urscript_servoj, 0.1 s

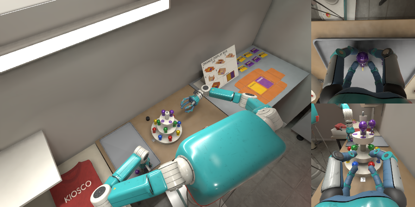R joints 41 40 -49 79 -41 62 -137, 448 -81 166, -17 97 -17, 72 0 -70, 44, tips 0 -29 123, 29 0 123, 0 29 123, -29 0 123. L joints 16 74 -52 133 53 -76 26, 250 340 23, 1 0 -100, -81 59 -1, 38, tips 0 26 123, 25 0 123, 0 -25 123, -26 0 124. Torso joints 502. Base. Camera -134 410 1163, 56 -26 -79, -45 -89 -3
servoj([0.7205, 0.7038, -0.8546, 1.3808, -0.7114, 1.0852, -2.3963]) # right
rq_move(166) # right
set_thumb([0.000, -0.029, 0.123]) # right
set_index([0.029, 0.000, 0.123]) # right
set_middle([0.000, 0.029, 0.123]) # right
set_ring([-0.029, 0.000, 0.123]) # right
servoj([0.2819, 1.2883, -0.9041, 2.3277, 0.9195, -1.3267, 0.4541]) # left
rq_move(178) # left
set_thumb([0.000, 0.026, 0.123]) # left
set_index([0.025, 0.000, 0.123]) # left
set_middle([0.000, -0.025, 0.123]) # left
set_ring([-0.026, 0.000, 0.124]) # left
set_torso([0.502])
set_base([0.000, 0.000, 0.0000])

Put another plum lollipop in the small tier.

set_thumb([0.000, -0.028, 0.123]) # right
set_index([0.028, 0.000, 0.123]) # right
servoj([0.2824, 1.2893, -0.9035, 2.3272, 0.9208, -1.3257, 0.4532]) # left
rq_move(188) # left
set_thumb([0.000, 0.021, 0.122]) # left
set_index([0.021, 0.000, 0.123]) # left
set_middle([0.000, -0.021, 0.123]) # left
set_ring([-0.021, 0.000, 0.123]) # left
